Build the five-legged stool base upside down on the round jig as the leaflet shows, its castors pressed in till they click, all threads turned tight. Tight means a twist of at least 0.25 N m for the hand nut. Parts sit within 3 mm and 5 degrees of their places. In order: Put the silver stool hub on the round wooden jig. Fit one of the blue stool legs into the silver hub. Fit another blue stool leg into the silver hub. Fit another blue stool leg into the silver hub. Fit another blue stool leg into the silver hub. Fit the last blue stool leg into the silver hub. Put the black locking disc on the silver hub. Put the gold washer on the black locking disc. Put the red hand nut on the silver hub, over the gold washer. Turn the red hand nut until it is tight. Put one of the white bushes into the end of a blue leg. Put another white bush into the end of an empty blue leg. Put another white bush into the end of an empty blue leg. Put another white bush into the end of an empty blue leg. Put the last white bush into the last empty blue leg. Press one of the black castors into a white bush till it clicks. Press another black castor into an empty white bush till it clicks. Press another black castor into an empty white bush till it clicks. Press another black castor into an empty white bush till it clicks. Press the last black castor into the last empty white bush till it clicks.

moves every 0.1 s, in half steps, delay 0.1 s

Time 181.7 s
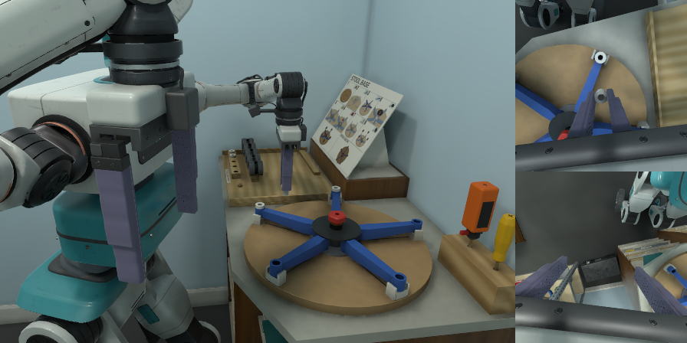C523 R471559342500600500522500598128e416526304 L515609479500600501496499600023e496560548

L491504371497518501500e568480392
L485506372498518499500e557492387
L481510372498516499500
L475514373498514499500
L473520381496512500500
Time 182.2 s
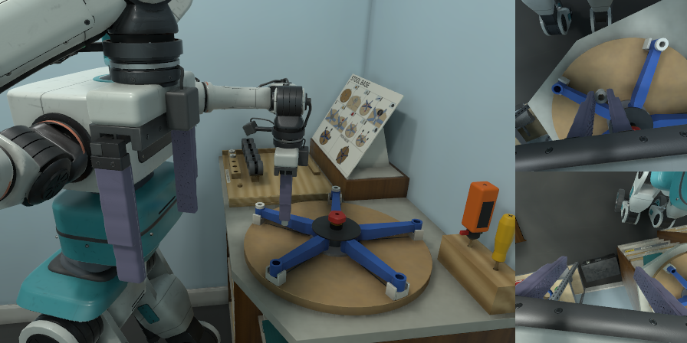C523 R471559342500600500521500598128e416526304 L512610443500600501514499599023e515557516

L478530409496510500500
L486534439
L492524470497502501500
hold
hold
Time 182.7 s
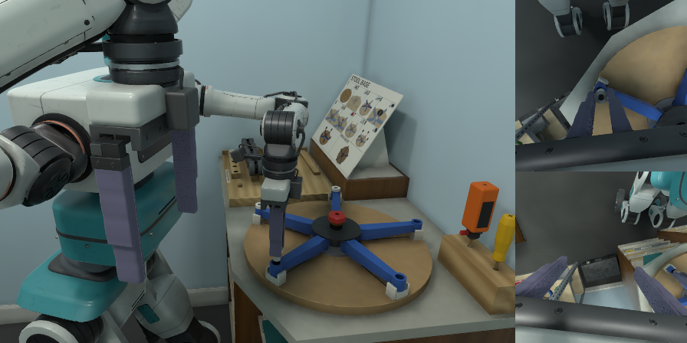C523 R471559342500600500521500598128e416526304 L507617421500600500521500598023e517561495

L502500501500500500500
hold
L500502500
L500506500501500498500
L500510500
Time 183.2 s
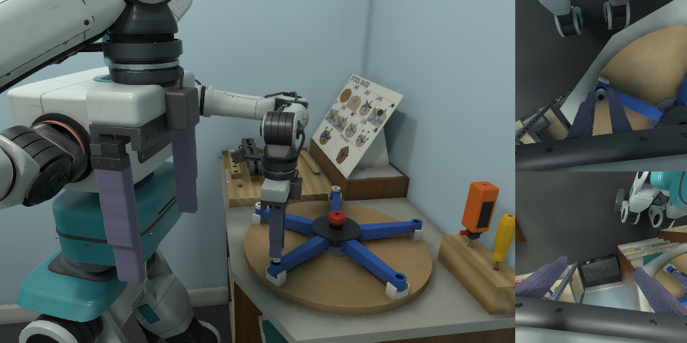C523 R471559342500600500521500598128e416526304 L507617421500600500521500598023e517561495

L500510500
L500510500
L500512500
L500512500
L500510500
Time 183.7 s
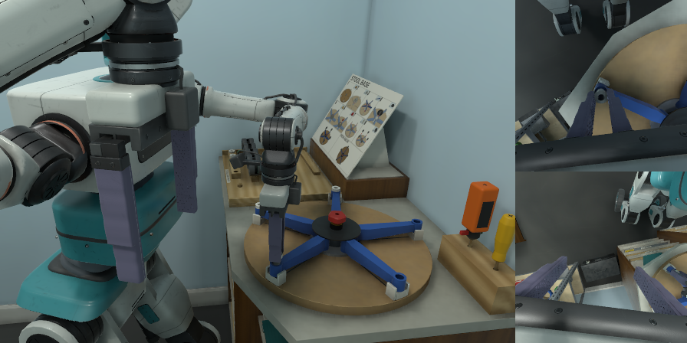C523 R471559342500600500522500598128e416526304 L507620421501600500521500598023e517562495

L500510500
L500512500
L500512500
L500508500
L500504500
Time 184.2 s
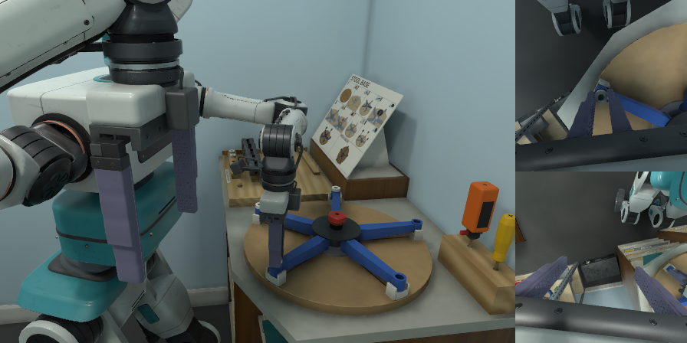C523 R471559342500600500522500598128e416526304 L507623421501600500521500598023e517564495

hold
hold
L500502500500500500512
hold
hold
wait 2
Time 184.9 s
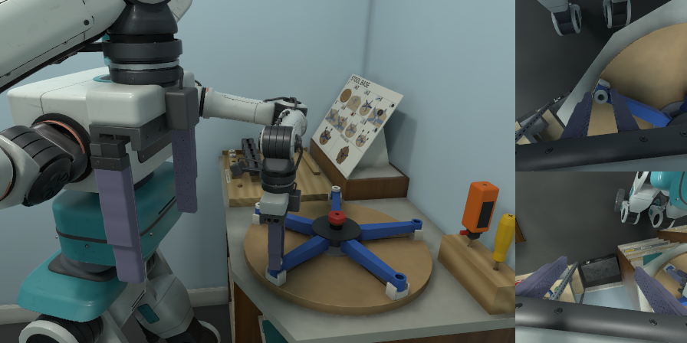C523 R471559342500600500521500598128e416526304 L507624421501600500521500598035e517564495

hold
L501486503
L502456508
L508438530500496500500e505462528
L516440569500492500500
L523452601500488500500e491464601
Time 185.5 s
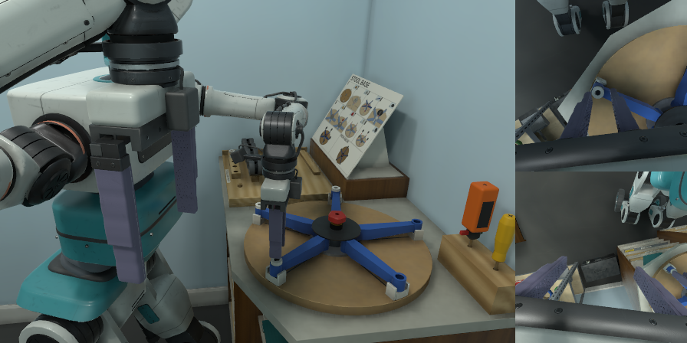C523 R471559342500600500522500598128e416526304 L508616424501600500520500598035e517560498

L524466615501484498500e480456615
L520476619501482498500e466468621
L516480622501482498500e454488617
L513482623501480498500e443494613
L510486623503478499500
